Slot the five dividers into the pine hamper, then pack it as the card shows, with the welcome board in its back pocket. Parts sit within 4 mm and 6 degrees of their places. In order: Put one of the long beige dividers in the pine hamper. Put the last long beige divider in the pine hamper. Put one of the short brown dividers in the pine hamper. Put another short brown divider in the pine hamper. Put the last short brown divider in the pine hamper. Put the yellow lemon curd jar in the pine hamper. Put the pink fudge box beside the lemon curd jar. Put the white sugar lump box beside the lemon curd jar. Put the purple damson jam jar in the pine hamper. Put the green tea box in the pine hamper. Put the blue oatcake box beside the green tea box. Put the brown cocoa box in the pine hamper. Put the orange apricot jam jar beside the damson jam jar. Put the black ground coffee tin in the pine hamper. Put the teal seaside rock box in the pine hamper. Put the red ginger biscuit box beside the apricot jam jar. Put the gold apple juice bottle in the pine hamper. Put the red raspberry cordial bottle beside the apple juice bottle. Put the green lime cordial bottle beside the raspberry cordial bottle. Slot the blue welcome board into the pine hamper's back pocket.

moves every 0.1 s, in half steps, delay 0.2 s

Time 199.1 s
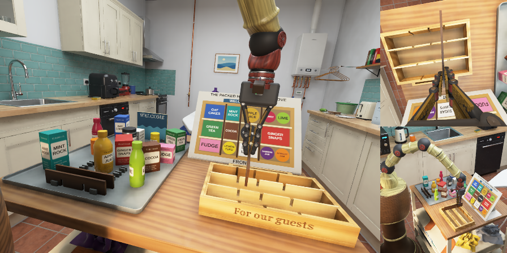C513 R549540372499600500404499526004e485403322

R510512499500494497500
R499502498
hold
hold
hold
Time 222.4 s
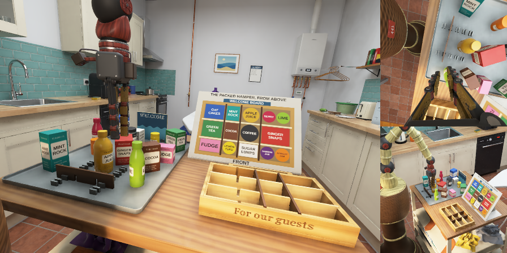C513 R451531361502600500498500600020e431372313

R423554505503526503500
R440546503503520503500
R464532501501512502500
R486516502501506502500
R497506500
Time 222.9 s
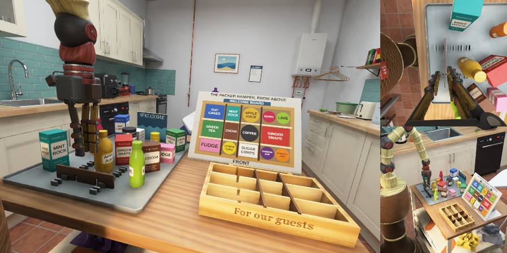C513 R432544362501600500520500598020e424378323

hold
hold
hold
hold
hold
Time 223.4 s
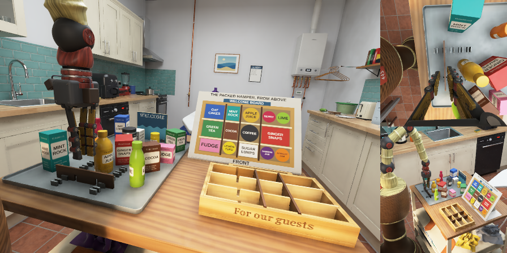C513 R431545362500600500520500598020e424379324

R503498497
hold
R503498497
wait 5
R503502500
R503510503
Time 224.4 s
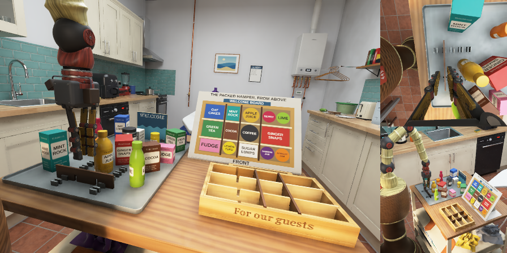C513 R432545362500600500520500598020e425379324

R503528503
R503544503
R502550499501502502500
R502544496503502500480
R502530496
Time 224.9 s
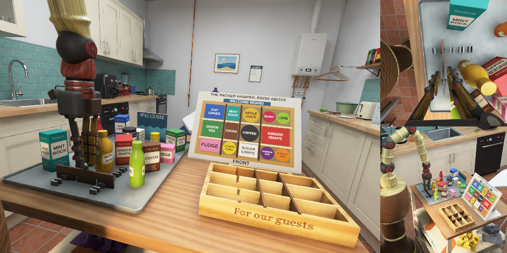C513 R432554364500600500521500598020e426386331

R500516497
hold
hold
hold
hold
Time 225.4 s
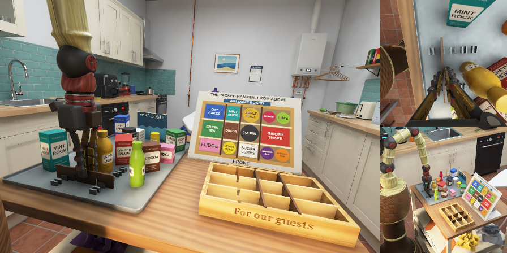C513 R432559364500600501521499598005e427390335

hold
R502488496
R502476496
R502450499
R503424497
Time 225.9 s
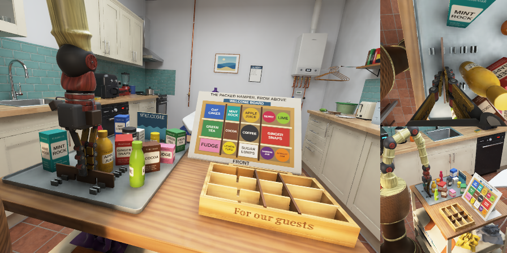C513 R432557364500600501521499598004e427388333

R513406497498504501500
R529402497498512501500
R553410497498522501500
R574420495497530500500
R587428495497536500500
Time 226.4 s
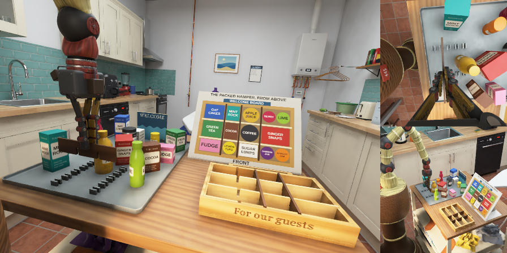C513 R438535363500600502529498596004e426373316

R591434496499540498500
R591452493499540498500
R591470493499540498500
R591488493499540498500
R594500494499540498500
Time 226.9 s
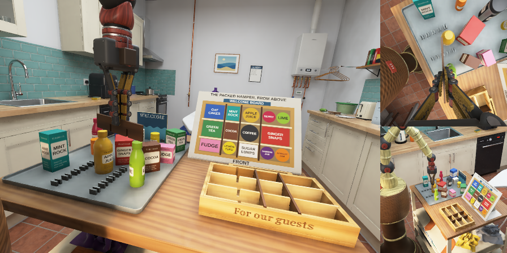C513 R461521362499600501560499580004e433368306

R593510492499540498500
R591514493499540498500
R591520493499540498500
R591524493500540497500
R591526493500540497500
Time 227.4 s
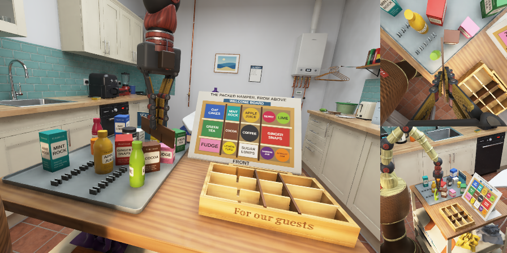C513 R485523361499600500584501554004e446373310

R590526492499540496500
R590528492500540497500
R590528492500540497500
R590528492500540497500
R589528493499540498500
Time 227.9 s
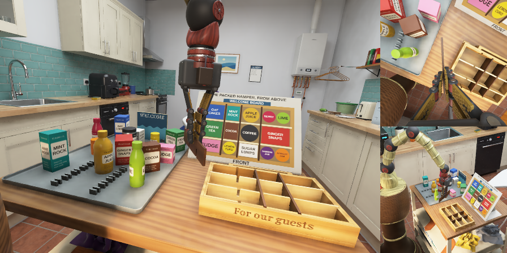C513 R510531360499600500598501520004e462382313

R587530495499540498500
R584534494500538497500
R570538493500532497500
R553538495500524497500
R529526497500514497500
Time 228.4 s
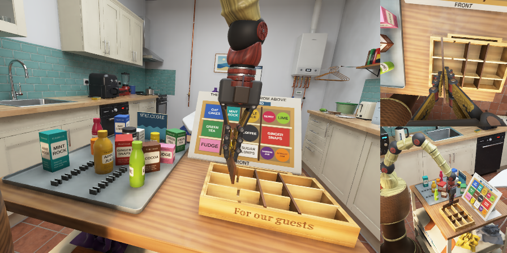C513 R532540359499600500599501486004e477393316

R510514497
hold
hold
R499498498
hold
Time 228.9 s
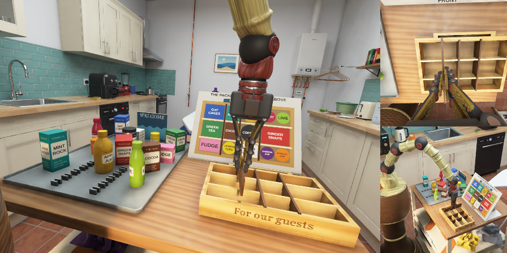C513 R537544359500600500598500480004e480397317

hold
hold
R496494498
R493494498
hold
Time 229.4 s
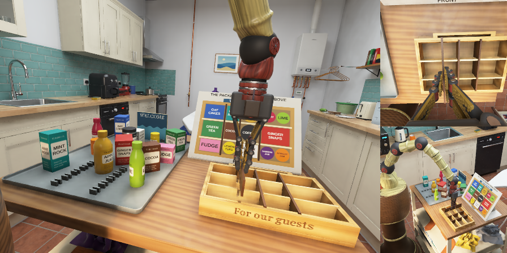C513 R537545359500600500598500480004e481397317

hold
R499496498
hold
hold
hold
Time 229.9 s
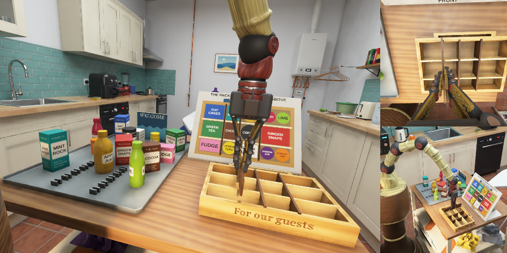C513 R536545359500600500598500480004e480397317

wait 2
R499498498
R499502498502502499500
R500506497
R499506496500502497500
R500506497
R499506498
R496506498
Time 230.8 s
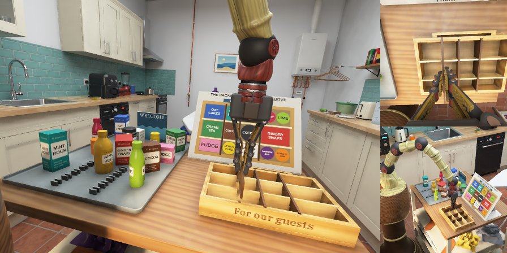C513 R537546359501600500598499479004e481398317

R496504498
R496502498
R494500500
R492500499
R490500501
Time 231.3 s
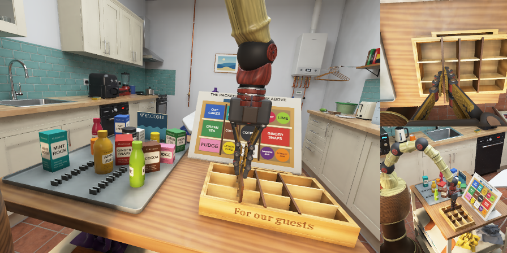C513 R537548359502600500598499479004e481399318

hold
R494500500
R496500498
R497502497
R500504497
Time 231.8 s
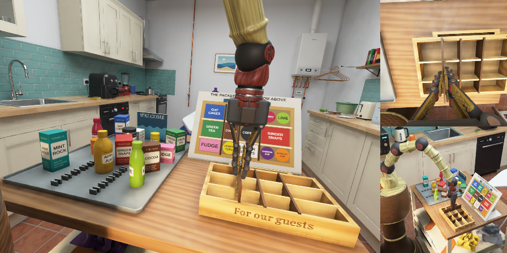C513 R536549359502600500598498479004e481399318

R502506499
R502504499
hold
hold
R497496497
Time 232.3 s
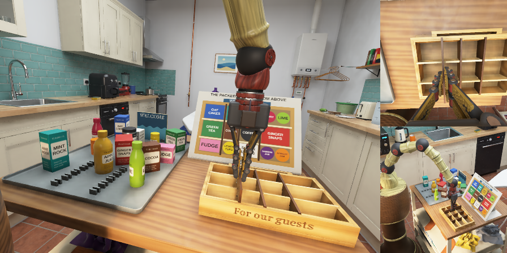C513 R536551359501600500598499479004e482401318

hold
Re513502510
hold
hold
hold
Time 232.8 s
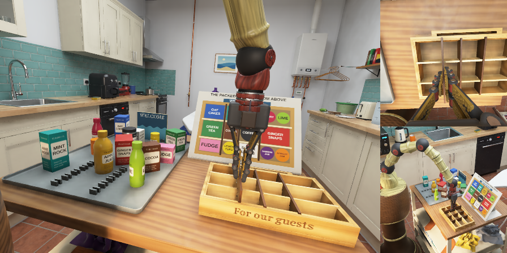C513 R536551359501600500598499479004e483400319

R499500498
R499506498
R499508498
R499508498
R499508498
R499508498
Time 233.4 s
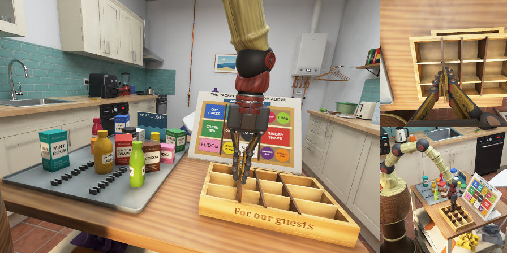C513 R536553359501600500598499479004e484402319

R499508498
R499508498
R499508498
R499506498
R499506498500500500514
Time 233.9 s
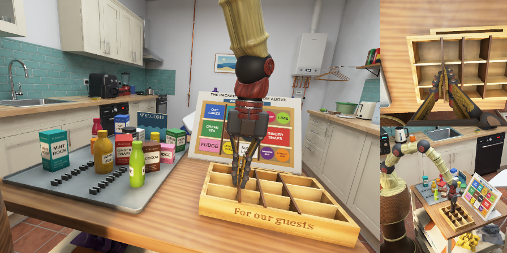C513 R536556359501600500598499479004e485404320

R499504498
hold
hold
hold
hold
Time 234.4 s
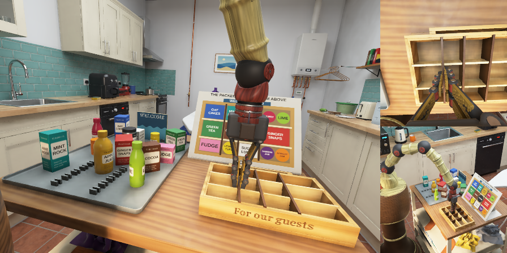C513 R537558359501600500598499479009e485405320

hold
hold
R496488498
R497478500
R494458505
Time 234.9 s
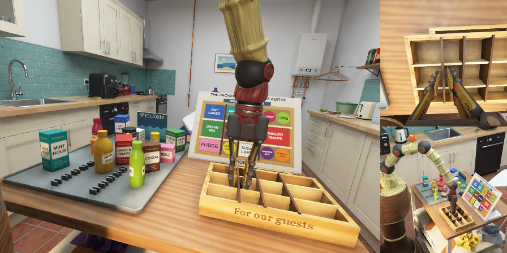C513 R536557359501600500598499479020e485405320

R486442514500498500500
R470436533500494500500
R453444550500490500540
R442454567500486500540
R437460577498484501540
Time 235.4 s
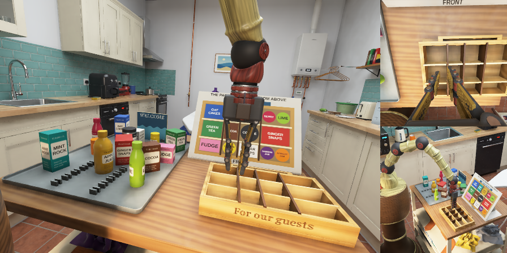C513 R531544365501600501598499483020e477396321

R434466580498484501540
R434464580501484502540
R432462578501484502538
R432462578501484502500
R434464580501484502500
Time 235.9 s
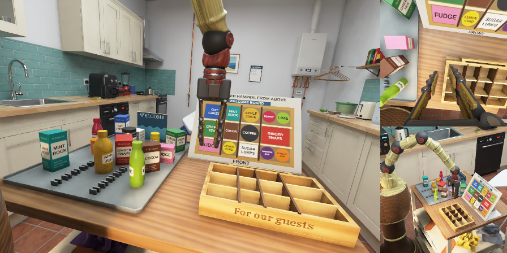C513 R513535387501600500600499497039e465392329

R434464580501484502500
R434462580501484502500
R432464578501484502500
R431470579501484502500
R431476579501484502500
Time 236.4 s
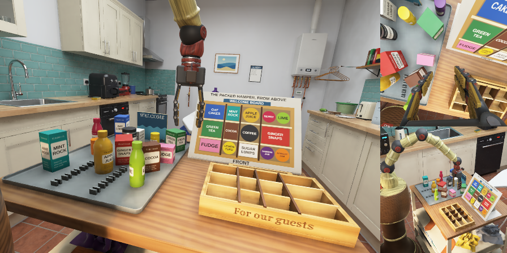C513 R496526408501600500599499512061e454391337

R431484582501484502500
R432490584503484500500
R431498582500484500500
R431502582500482500500
R432508581501484502500
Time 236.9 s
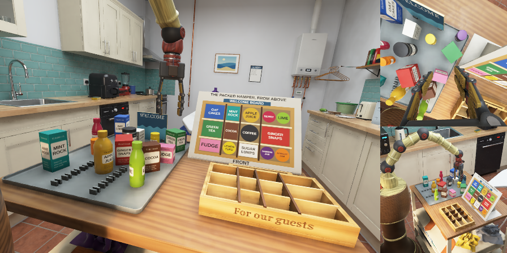C513 R477523431501600500596499527061e445397348

R437516574503484500500
R448524560503488500500
R461530544501490502500
R480524522
R494512508
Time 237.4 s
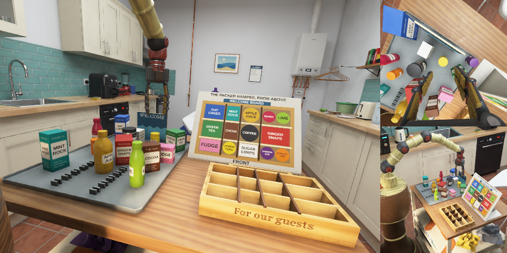C513 R462529449501600499592500539061e438408360

R500500500
R500498497503500500500
hold
hold
hold
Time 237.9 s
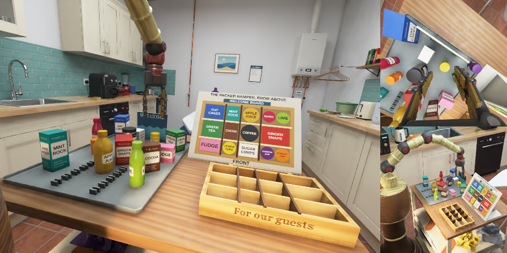C513 R461531451500600501592499540061e438410361

hold
R503496495
R506496495
hold
hold
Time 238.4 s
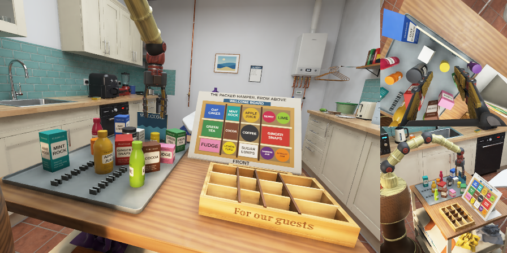C513 R461531450500600501592499540061e438410361

R500498497
hold
R500498497
R503502497
R503510497
R503526497
R503538497498498501500
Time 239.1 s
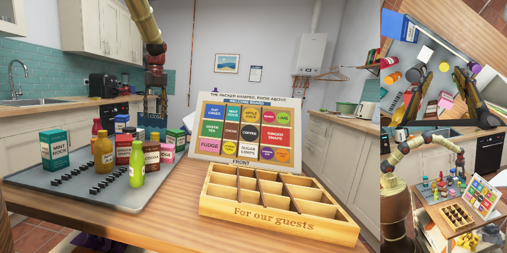C513 R462532451500600501592499540061e438411361

R503548497
R500552497
R500552497
R499546496
R500536497
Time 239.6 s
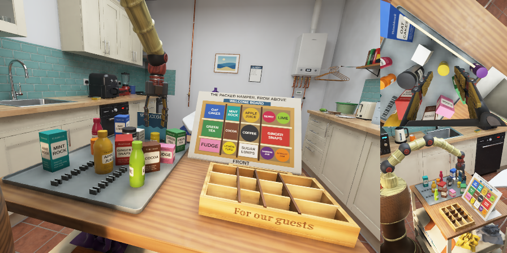C513 R462544451500600499591500541061e440420365

R500528497502500499472
R500516497
R500506497
hold
hold
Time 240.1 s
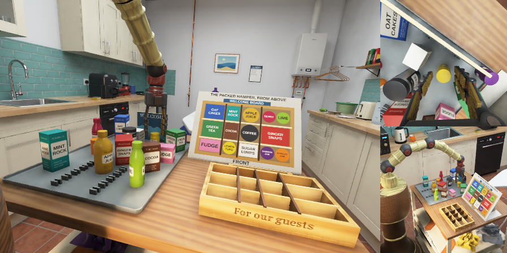C513 R462553451500600500591500541060e440424366

hold
hold
hold
hold
hold
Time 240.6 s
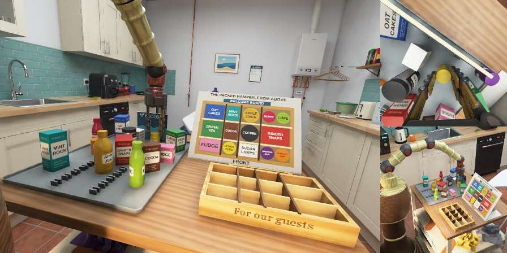C513 R462553451500600500591500541040e440424366

R500488497
R500476497
R500450497
R502426496
R505406490
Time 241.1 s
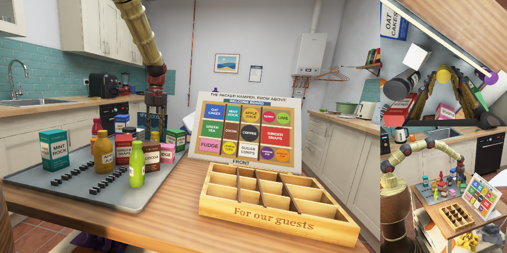C513 R462551451500600500591500541039e440421365

R512404480498496501500
R526416462498490501500
R540436442498486501500
R553460426500484500500
R561476417500480500500
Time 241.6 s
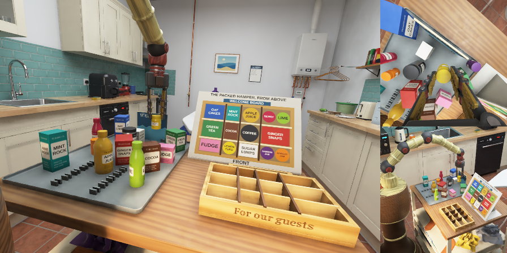C513 R465529445500600500589499545039e441405356

R563490407498478501500
R563496407498478501500
R563502407499478498500
R563504410499478498500
R562502409499478498500
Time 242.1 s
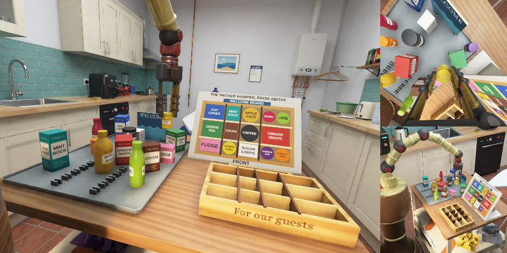C513 R482525423500600501579500561039e449394343

R562502409499478498500
R560502407500478500500
R562504409500478500500
R562502409499478498500
R560504407497478500500
